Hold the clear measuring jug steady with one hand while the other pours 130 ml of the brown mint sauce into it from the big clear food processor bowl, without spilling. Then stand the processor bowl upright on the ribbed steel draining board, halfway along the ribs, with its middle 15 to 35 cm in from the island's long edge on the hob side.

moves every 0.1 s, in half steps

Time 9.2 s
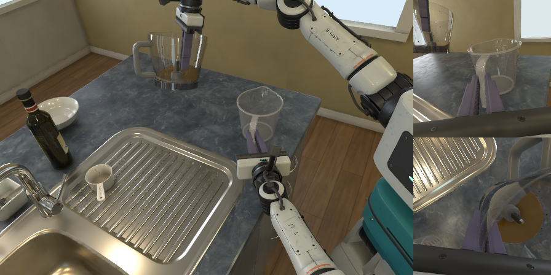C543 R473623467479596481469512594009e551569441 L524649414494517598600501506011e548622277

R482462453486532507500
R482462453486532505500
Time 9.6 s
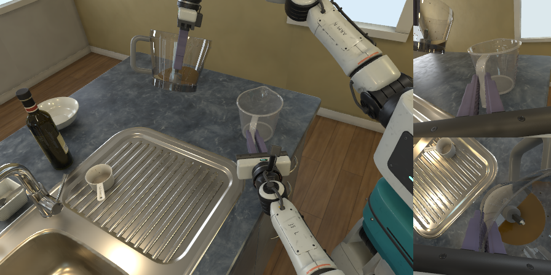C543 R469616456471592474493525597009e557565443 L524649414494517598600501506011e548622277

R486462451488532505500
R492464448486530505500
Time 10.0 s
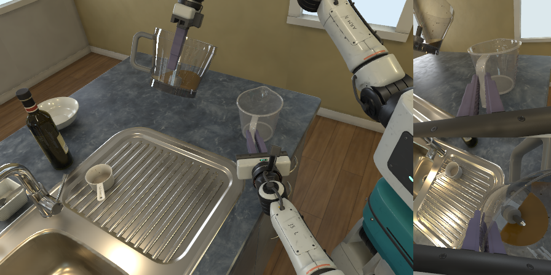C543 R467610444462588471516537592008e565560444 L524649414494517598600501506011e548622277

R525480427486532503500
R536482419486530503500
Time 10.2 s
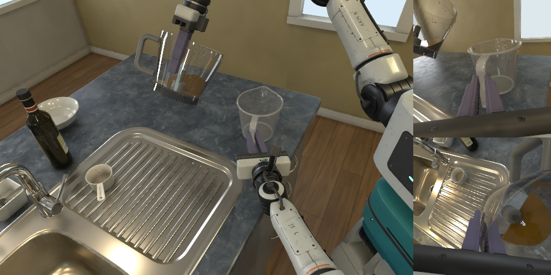C543 R470609436457585470527543586008e573558446 L524649414494517598600501506011e548622277

R542486416486530503500
R544488414486530501500
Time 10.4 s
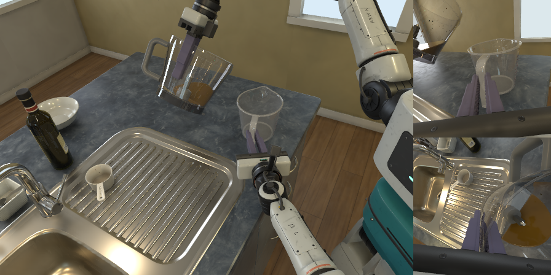C543 R473608429454583470534548581008e581555446 L524649414494517598600502506011e548622277

R546488416486530501500
R545488424486528503500e559474485
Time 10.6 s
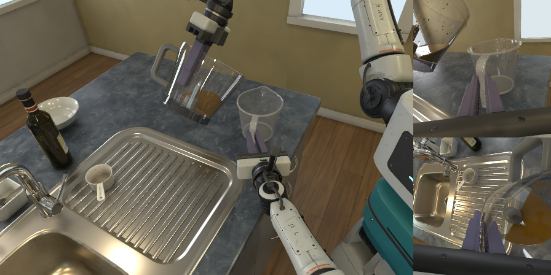C543 R478607417448580470545555571008e589551444 L524649414494517598600502506011e548622277

R543486440488522503500e554498502
R538484458488518505500e548512510
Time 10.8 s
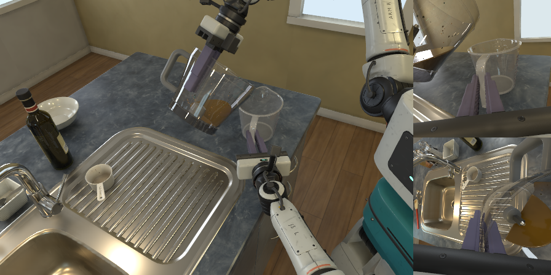C543 R483607410443577471550560563008e595551444 L524649414494517598600502506011e548621277

R531482475492512508500e542516510
R525484487494506508500e534516509
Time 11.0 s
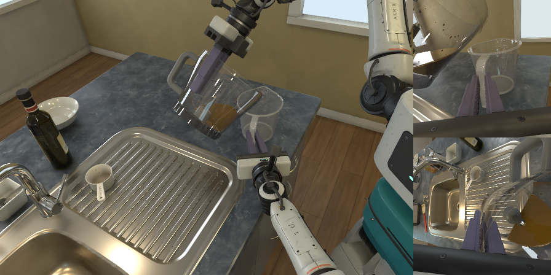C543 R487605407439574471551564557008e600553446 L524649414494517598600502506011e548621277

R516486497498502506500
R510490502500500504500
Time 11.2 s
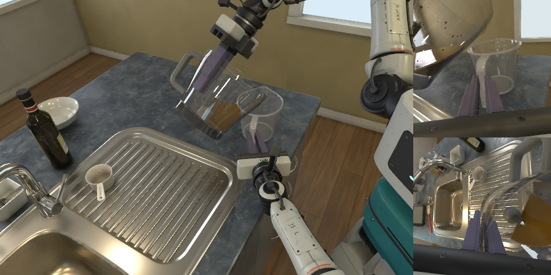C543 R488604406437572470550567555008e603554447 L524649414494517598600502506011e548621277

R506492502
hold
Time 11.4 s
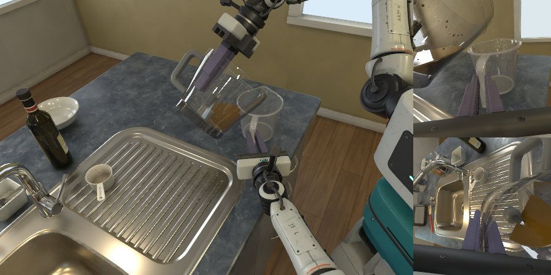C543 R489604407436571469549568555008e604555447 L524649414494517598600502506011e548621277

R502496500504500498500
hold
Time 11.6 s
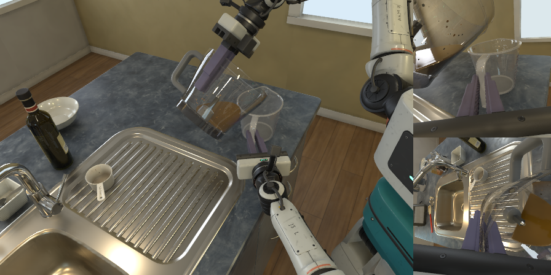C543 R489604407437571470550567555008e604555447 L524649414494517598600502506011e548621277

hold
R506492502502500502500
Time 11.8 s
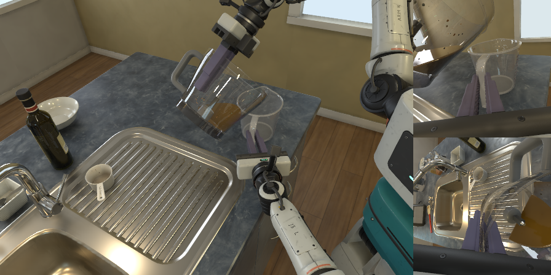C543 R489604407437571470550567555008e604554447 L524649414494517598600501506011e548621277

R510490506502500506500
R514486511500502510500
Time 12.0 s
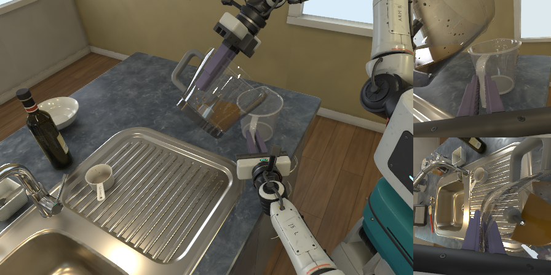C543 R489603407436571470549568555008e606555447 L524649414494517598600501506011e548621277

R517482513499502512500
R521480513499502514500
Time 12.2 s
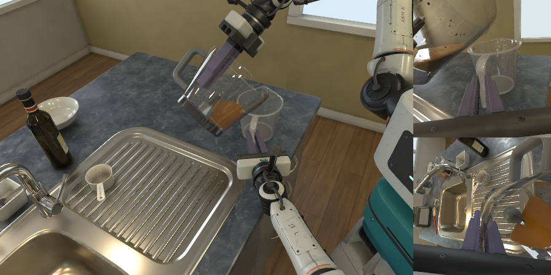C543 R491602408432567469546571553008e610557448 L524649414494517598600502506011e548621277

R523478515497502516500e548540510
R525480515495502514500e545554518
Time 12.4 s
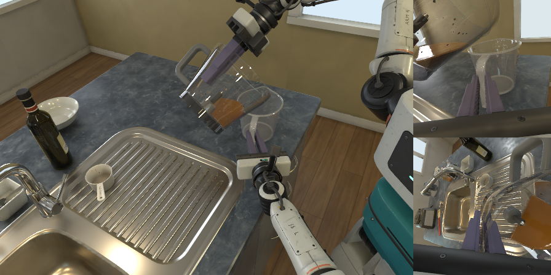C543 R493600410427561469541575552008e616562449 L524649413494517598600502506011e548622277

R525480515495502514500e544550512
R523482513495500514500e544540504
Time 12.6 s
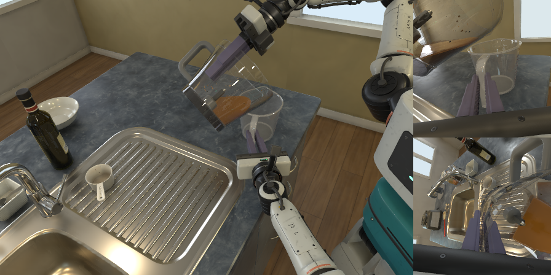C543 R496598412424556468537579549008e621568450 L524649414494517598600502506011e548621277

R522482511495500512500e538536502
R518484509498500510500e530526499
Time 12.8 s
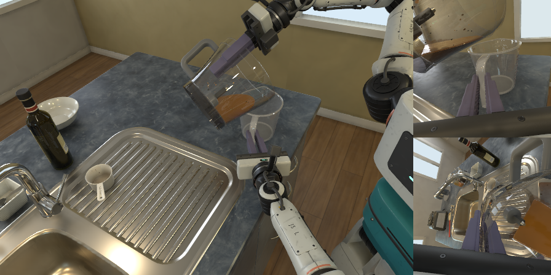C543 R498596413421551466533582547008e625572451 L524649414494517598600502506011e548621277

R514488507500500506500e522518499
R510492502500500506500e516514499
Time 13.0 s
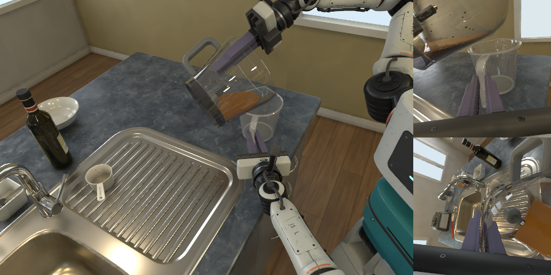C543 R500595414420549466531583546008e627575451 L524649414494517598600502506011e548621277

R508492502500500506500e514510497
R508492502500500504500e510510498
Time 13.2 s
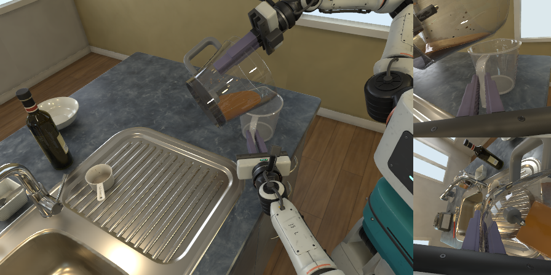C543 R500595414419547465529584545008e628576450 L524649414494517598600502506011e548621277

R508490504500500504500e510510498
R506492504500500506500e512512499
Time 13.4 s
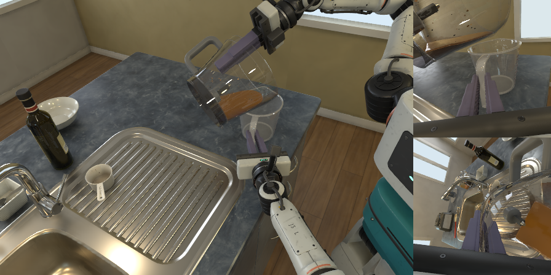C543 R501595414419546465529585545008e629577450 L524649414494517598600502506011e548621277

R508492502500500506500e510514498
R508492502500500504500e510510498
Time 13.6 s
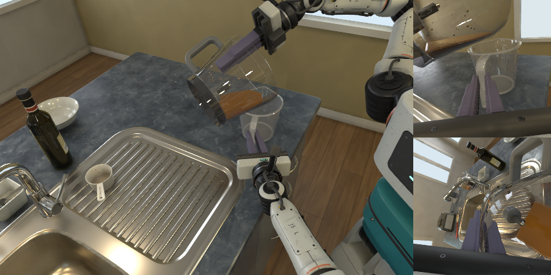C543 R502594415417544464526586544008e631579450 L524649414494517598600502506011e548621277

R508490504500500504500e510508496
R508492502500500504500e510508496
